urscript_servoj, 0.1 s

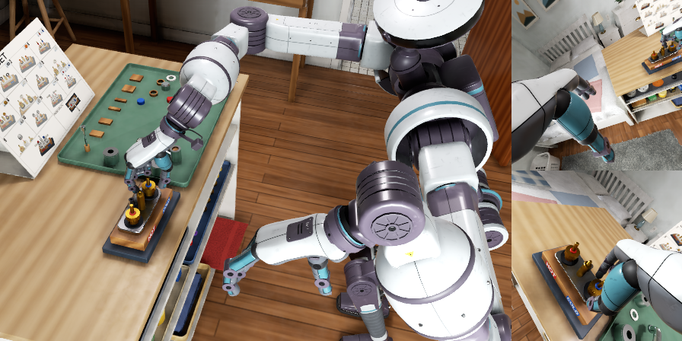R joints 121 12 -87 92 55 -75 65, 778 210 939, 0 0 -100, 94 33 0, 29, tips 20 24 153, 22 91 155, 9 55 84. L joints 15 78 72 104 87 -108 3, 451 679 1228, 1 0 -100, -100 0 -1, 119, tips 21 14 152, 30 -130 154, 6 -130 154. Torso joints 351. Camera 505 1171 1927, 0 -73 -68, -100 -6 6
servoj([2.1094, 0.2114, -1.5183, 1.6065, 0.9642, -1.3072, 1.1258]) # right
rq_move(193) # right
set_thumb([0.020, 0.024, 0.153]) # right
set_index([0.022, 0.091, 0.155]) # right
set_middle([0.009, 0.055, 0.084]) # right
servoj([0.2683, 1.3624, 1.2535, 1.8181, 1.5240, -1.8783, 0.0540]) # left
rq_move(0) # left
set_thumb([0.021, 0.014, 0.152]) # left
set_index([0.030, -0.130, 0.154]) # left
set_middle([0.006, -0.130, 0.154]) # left
set_torso([0.351])

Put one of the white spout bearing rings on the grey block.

set_thumb([0.021, 0.024, 0.153]) # right
set_middle([0.008, 0.055, 0.091]) # right
